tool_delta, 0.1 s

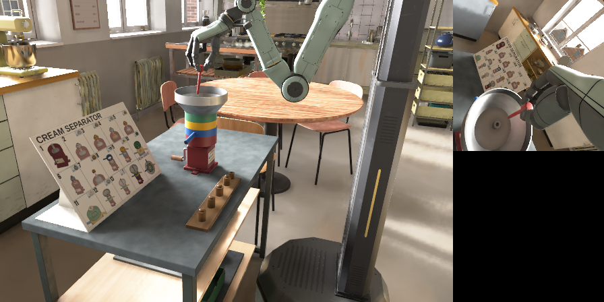R -84 197 1278, -16 98 8, -94 -13 -31, 10, tips 19 41 148, 30 69 150, 7 71 149, -13 51 67. Base. Camera 599, 1 38 93, 100 -3 0

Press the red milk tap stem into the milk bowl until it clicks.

R502497525512502503490t506536483i497479491m500482490r500500500 B500500500
